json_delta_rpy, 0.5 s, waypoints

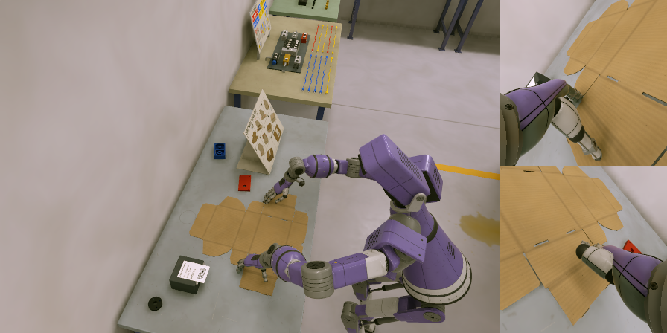R 582 -155 800, -25 -18 -95, 79 52 -31, 43, tips 55 91 68, 26 144 97, 10 156 99, -17 145 98. L 552 293 797, -5 18 -98, -99 10 7, 96, tips 15 12 123, 21 -107 124, 5 -107 125, -12 -107 122. Base. Camera 263 998 2202, 29 -65 -71, -90 -43 2

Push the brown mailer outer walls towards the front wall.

{"right": {"position": {"x": -72.7, "y": -14.0, "z": -3.0}, "rotation": {"roll": -0.4, "pitch": 2.1, "yaw": 1.1}, "grip": 0.42, "thumb": {"thumb_x": 0.0, "thumb_y": -0.1, "thumb_z": 0.0}, "index": {"index_x": 0.0, "index_y": 0.0, "index_z": 0.1}, "middle": {"middle_x": -12.6, "middle_y": -6.3, "middle_z": 7.4}}, "left": {"position": {"x": -74.5, "y": -15.4, "z": -2.1}, "rotation": {"roll": -0.1, "pitch": 0.7, "yaw": 0.5}, "index": {"index_x": 0.4, "index_y": 1.0, "index_z": 0.4}, "middle": {"middle_x": 0.5, "middle_y": 4.0, "middle_z": 0.2}}, "base": {"forward": -0.1, "left": 0.1, "turn_left": 0.0}}
